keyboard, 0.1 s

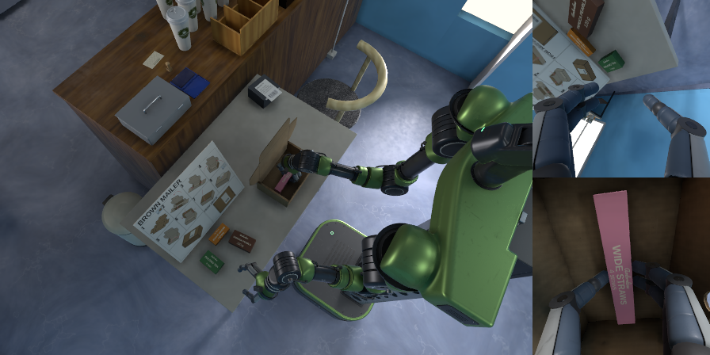R 149 1365 584, 0 100 0, 83 0 -56, 29, tips 0 -24 146, 12 22 147, -12 22 146. L -30 1205 112, -62 76 20, 12 35 -93, 61, tips 0 40 145, 12 -39 146, -12 -39 146. Base. Camera 2170, 3 92 39, 100 -4 0

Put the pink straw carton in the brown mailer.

R> z7 thumb 0 -1 0
